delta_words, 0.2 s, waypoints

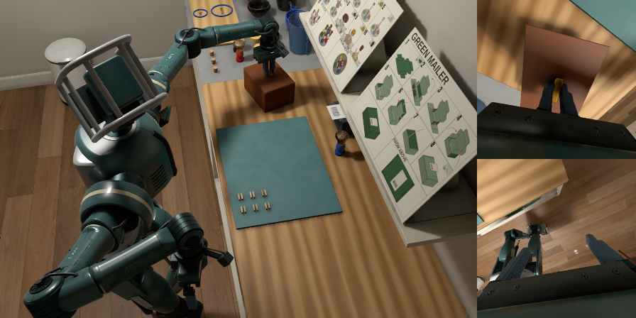R -145 1124 663, 0 100 0, -4 0 -100, 110. L 70 1277 1662, 1 100 0, -89 0 -45, 14. Base. Camera 2242, -3 73 69, 100 4 0

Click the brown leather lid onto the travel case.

R right 2 up 1 away 2 tipaway 0 L left 2 down 3 away 1 tipleft 1 close 14 B500500500
